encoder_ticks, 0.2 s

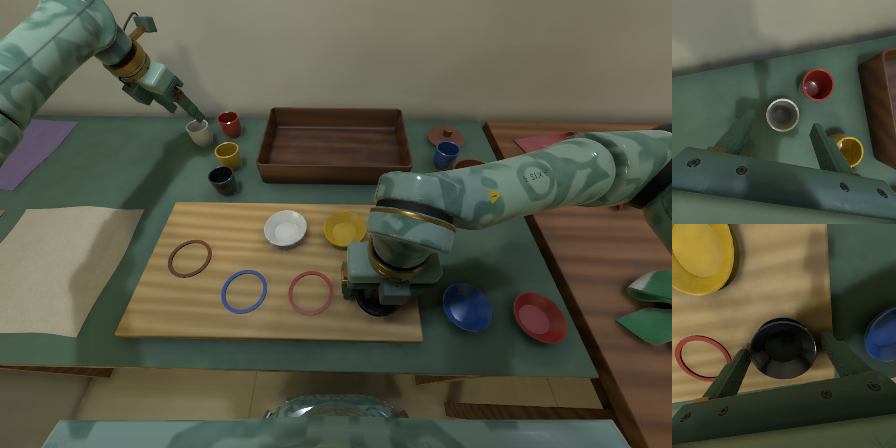R joints 94 26 -93 134 -137 110 -108, 333 -70 35, 0 1 -100, 0 -100 -1, 93. L joints 93 36 -66 51 104 -91 12, 728 342 97, 34 -16 -93, -43 -90 0, 72. Torso joints 218. Base. Head 0 56. Camera 192 0 438, 56 0 -83, 0 -100 0
3119,2349,992,3572,495,3300,821,93,3108,2460,1299,2624,3235,1009,2189,72,218,0,0,2048,2048,2686

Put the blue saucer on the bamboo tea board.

3124,2349,997,3572,501,3303,820,93,3108,2460,1299,2624,3235,1009,2189,72,218,0,0,2048,2048,2685
